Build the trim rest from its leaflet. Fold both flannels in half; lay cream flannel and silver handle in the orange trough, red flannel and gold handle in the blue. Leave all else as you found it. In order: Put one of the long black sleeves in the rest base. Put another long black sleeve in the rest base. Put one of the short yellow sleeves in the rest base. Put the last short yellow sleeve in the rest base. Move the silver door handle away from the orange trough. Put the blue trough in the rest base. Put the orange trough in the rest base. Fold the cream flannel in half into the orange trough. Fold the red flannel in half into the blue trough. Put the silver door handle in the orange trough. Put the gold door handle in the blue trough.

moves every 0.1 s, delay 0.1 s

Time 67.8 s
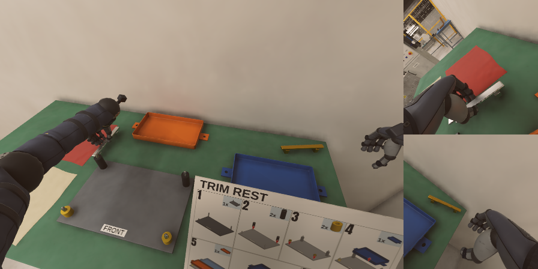C544 R629605335500600500520500598048t515515625i521579625m504578626r488579622l472581610e640549232 L399641388500600500596501473013t515469624i520441626m505441625r488442621l473445609e405578303 E503545

R477518514500501500500i500495500r500495500 Lt500496499i500503499m500501499
R468524519l500497500 L499501501t500501500i500499500m500499500r500499500l500499500
R463528522500501500500t501506499m500499499l500497500 Lt500502500i500497500m500497500r500497500l500497500
R460532524500502500500t501500500i500501500l500498500 Lt500502500i500496500m500496501r500496500l500496500
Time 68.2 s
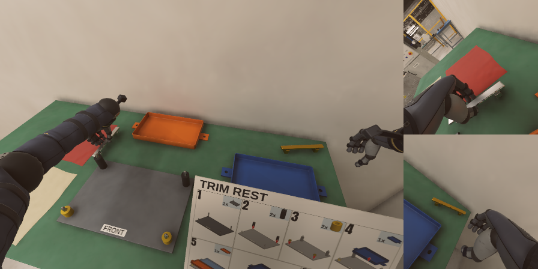C544 R621612340500600500521500598040t515519625i521574625m504574626r488574622l472578610e640547241 L399641388499600500596501472015t515471624i521441626m504441625r488443621l473445609e405578303 E503545

R459532524t501500500i500499500 L500499500t500503500i500495500m500495500r500495500l500495500
R462529522501501500500t500499500e484500545 L500490500t500511500i500487500m500488500r500490500l501486500
R467525519501501500500i500499500 L501479499t500512500r500489500l500484500
R474518515m500500501 L508470496500505500500t500507500i500492500r500490501e486487495
